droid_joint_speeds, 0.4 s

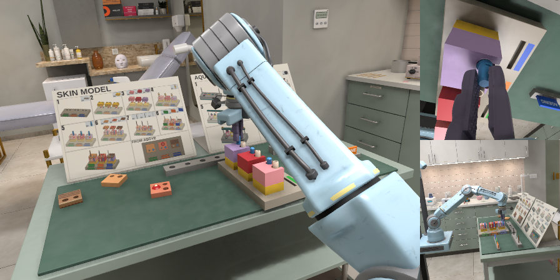R joints -16 51 -48 71 11 87 90, 675 -79 117, 0 -1 -100, 56 -83 1, 10. Torso joints 489. Camera -77 265 409, 89 -30 -34, -34 -94 -7

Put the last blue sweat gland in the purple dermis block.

[0.00, 0.02, 0.01, 0.03, 0.04, -0.05, 0.01, 0.91, 0.000]
